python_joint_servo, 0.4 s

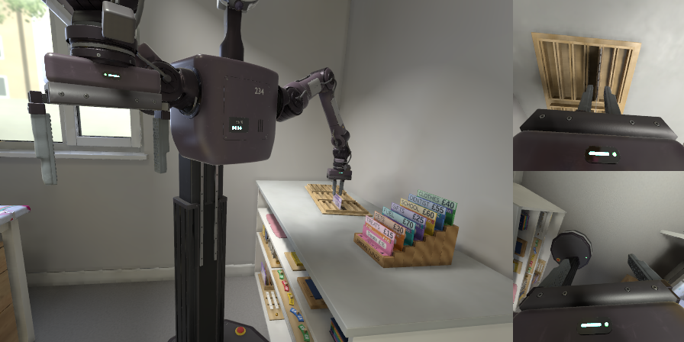R joints 17 135 -8 130 -68 40 127, 319 -382 1134, 0 0 -100, 0 -100 0, 110. L joints 19 119 -99 91 -12 27 36, 57 683 865, 1 0 -100, -70 -71 0, 20. Torso joints 762. Base. Camera 664 -463 1198, -71 68 -19, 68 73 4
right.servo_j([0.296, 2.360, -0.147, 2.264, -1.187, 0.701, 2.222])
right.gripper.move(0.110)
left.servo_j([0.324, 2.074, -1.727, 1.580, -0.201, 0.465, 0.625])
left.gripper.move(0.020)
torso.move(0.762)
base.move(0.000, 0.000, 0.000)

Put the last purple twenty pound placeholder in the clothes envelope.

right.servo_j([0.297, 2.360, -0.147, 2.265, -1.187, 0.701, 2.222])
left.servo_j([0.327, 2.064, -1.734, 1.574, -0.199, 0.460, 0.630])
